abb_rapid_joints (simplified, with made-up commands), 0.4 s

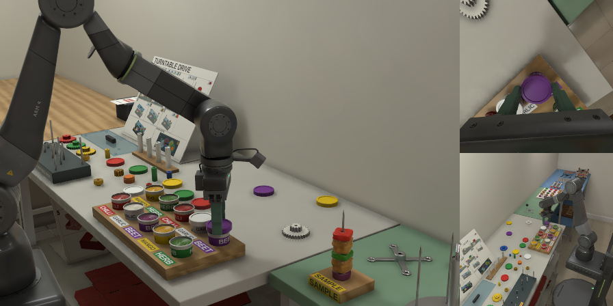R joints 12 33 92 0 55 20, 496 -159 73, 0 0 -100, -52 -85 0, 55. Torso joints 433. Base. Camera -24 -1276 629, 42 85 -31, 89 -45 -2
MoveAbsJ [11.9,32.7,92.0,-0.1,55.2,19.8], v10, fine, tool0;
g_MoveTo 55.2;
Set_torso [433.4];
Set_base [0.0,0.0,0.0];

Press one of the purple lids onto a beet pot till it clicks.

MoveAbsJ [11.9,34.1,92.8,-0.1,53.0,19.7], v40, fine, tool0;
g_MoveTo 45.2;
